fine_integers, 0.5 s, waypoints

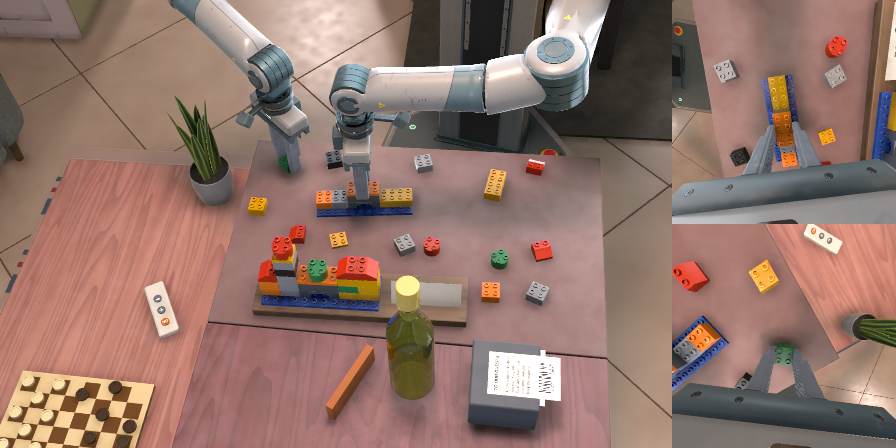R 532 -268 16, 0 -1 -100, -49 -87 1, 31. L 586 -81 59, 0 0 -100, 95 31 0, 31. Base. Camera 1542 348 1323, -54 -28 -80, -35 93 -10
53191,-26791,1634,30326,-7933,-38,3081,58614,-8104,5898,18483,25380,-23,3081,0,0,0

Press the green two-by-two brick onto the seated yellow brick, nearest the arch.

53169,-26814,1589,30323,-7941,-27,2078,58530,-8192,6222,18473,25388,-45,4981,1,1,-3
